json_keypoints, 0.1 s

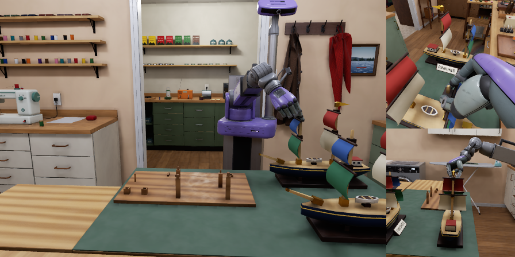R 663 329 250, -21 53 -82, 95 30 -5, 0, tips 17 34 121, 16 60 122, 7 32 70, -8 29 64, -17 31 56. Base. Camera 1688 287 406, -92 -33 -20, -34 94 0
{"arm": {"points": [688.9, 264.6, 347.8, 653.9, 325.7, 250.1, 673.0, 331.7, 249.0], "thumb": [16.7, 33.9, 121.4], "index": [16.4, 60.3, 121.9], "middle": [7.0, 32.4, 69.8], "ring": [-7.7, 28.9, 64.3], "little": [-16.7, 30.7, 56.4]}, "base": [0.0, 0.0, 0.000]}

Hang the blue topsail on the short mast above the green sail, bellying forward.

{"arm": {"points": [688.9, 264.8, 347.2, 653.8, 325.8, 249.5, 672.9, 331.7, 248.4], "thumb": [15.8, 32.1, 121.7], "index": [16.7, 61.8, 122.1], "middle": [7.0, 32.5, 69.8], "ring": [-7.8, 28.8, 63.4], "little": [-16.0, 30.7, 56.3]}}
